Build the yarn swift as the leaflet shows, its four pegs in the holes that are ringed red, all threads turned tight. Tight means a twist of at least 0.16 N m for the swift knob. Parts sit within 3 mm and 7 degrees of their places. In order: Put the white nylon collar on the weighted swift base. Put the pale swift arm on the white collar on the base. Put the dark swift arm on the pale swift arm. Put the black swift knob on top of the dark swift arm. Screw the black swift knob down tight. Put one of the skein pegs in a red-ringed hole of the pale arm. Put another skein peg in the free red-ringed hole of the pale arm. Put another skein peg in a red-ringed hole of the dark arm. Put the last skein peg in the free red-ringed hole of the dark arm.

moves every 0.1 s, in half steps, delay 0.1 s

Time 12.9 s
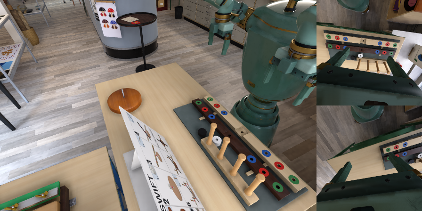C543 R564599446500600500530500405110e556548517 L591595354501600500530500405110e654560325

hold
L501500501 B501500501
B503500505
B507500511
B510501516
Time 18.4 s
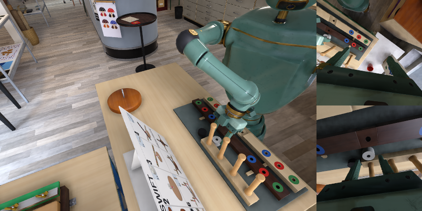C543 R549650351469594485544500410053e523573409 L612595309501600500569500427110e681560311

R500506500499498499500
R500508500
R501510501
R501512501
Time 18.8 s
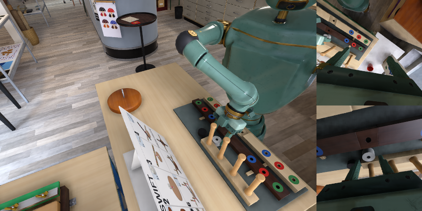C543 R549652351470594484545499410053e522574409 L612595309501600500569500427110e681560311

R500512500
R500510500
R500510503
R500510503
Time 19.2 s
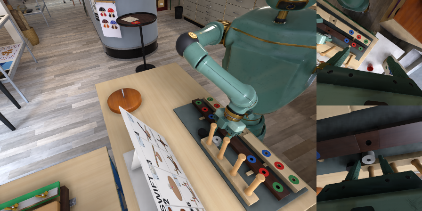C543 R549655351470594484545499410053e522576409 L612595309501600500569500427110e681560311

R500510500
R500510500
R501508501
hold
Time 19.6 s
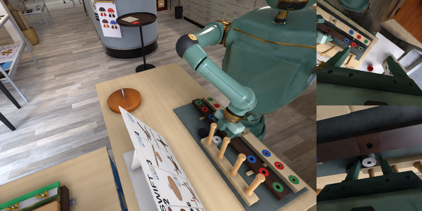C543 R549657351470594484544500410053e522577408 L612595309501600500569500427110e681560311

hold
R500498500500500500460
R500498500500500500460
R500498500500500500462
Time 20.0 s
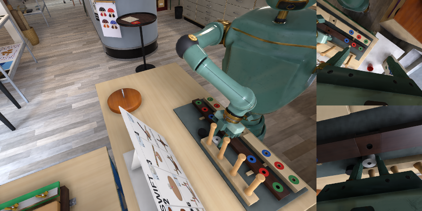C543 R549657351470594484544500410037e522577408 L612595309501600500569500427110e681560311

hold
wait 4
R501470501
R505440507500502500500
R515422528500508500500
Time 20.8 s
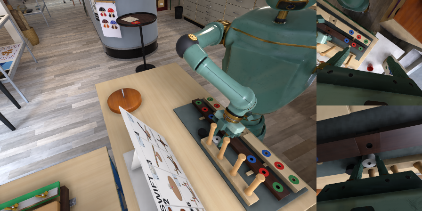C543 R549653351470594484545499410037e522573409 L612595309501600500569500427110e681560311

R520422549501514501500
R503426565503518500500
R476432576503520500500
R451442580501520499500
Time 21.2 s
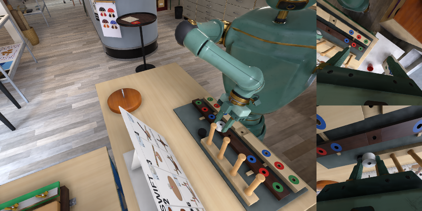C543 R552639359468594487537499407037e521564414 L612595309501600500569500427110e681560311

R438454579501522501500e449472579
R430462577501522501500
R422468575503520500500
R417474573503518500500
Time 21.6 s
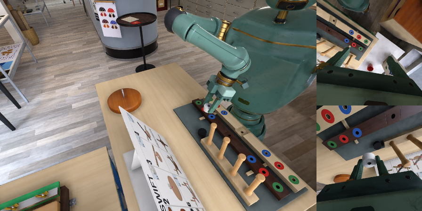C543 R538628377467594492521499402037e508556435 L612595309501600500569500427110e681560311

R415478571501520501500
R412482569501520501500
R411484567501518501500
R409486566501518501500
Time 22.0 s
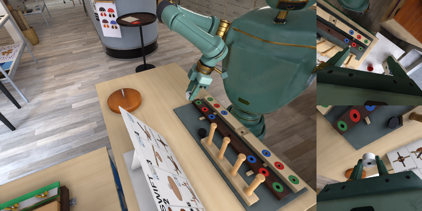C543 R520623392466594497508499400037e502555456 L612595309501600500569500427110e681560311

R408490565501518501500
R405492562501518501500
R403494561501518501500
R403498558501518501500
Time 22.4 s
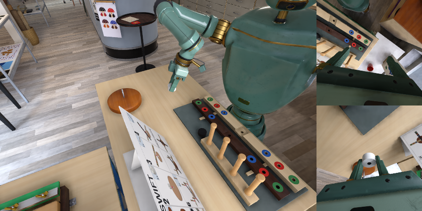C543 R503622403466594500497499400037e500556470 L612595310501600500569500427110e681560311

R403500558501518501500
R402502554501516501500
R400506552501516501500
R399510548501518501500
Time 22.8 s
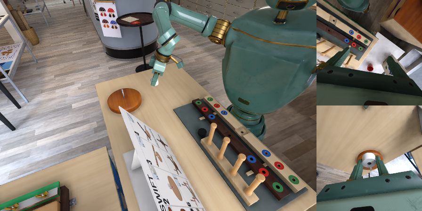C543 R481622416467594505484500401037e501561485 L612595310501600500569500427110e681560311

R399512545501518501500
R398518540501516501500
R398522534500516503500
R402528524500516503500
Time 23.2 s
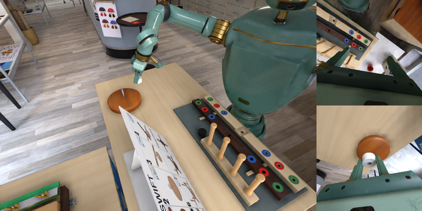C543 R460625424468594510472500404037e500565486 L612595310501600500569500427110e681560311

R411534514500516503500
R428536502501512501500
R443532494501508501500
R467518494500504503500
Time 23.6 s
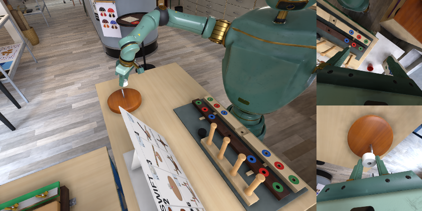C543 R442632426469594513462501407037e497569477 L612595310501600500569500427110e681560311

hold
hold
R501500501
hold
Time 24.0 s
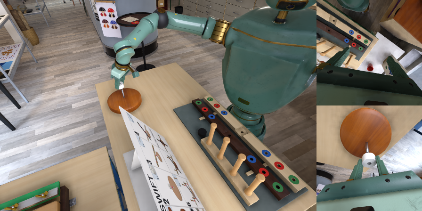C543 R440633426468594513461500408037e497569477 L612595310501600500569500427110e681560311

R504504501
R510504501
R508506500
R503508500
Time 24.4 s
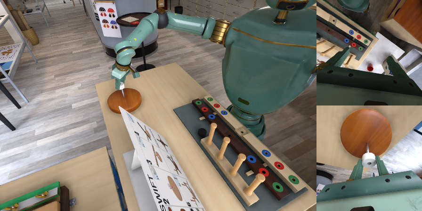C543 R441634425468594514461500408037e497570477 L612595310501600500569500427110e681560311

R501510501
R501510501
R501510501
R500510500
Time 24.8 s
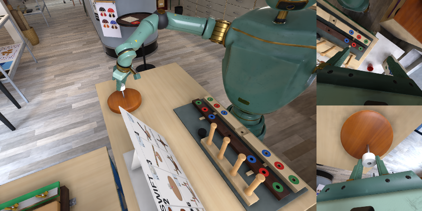C543 R441636426468594514461500408037e496571477 L612595310501600500569500427110e681560311

R500510500
R501510499
R501510501
R501510501
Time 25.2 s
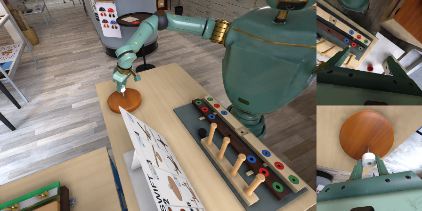C543 R441639425468594514461500408037e496572477 L612595310501600500569500427110e681560311

R501510501
R500510500
R500512500
R501512501
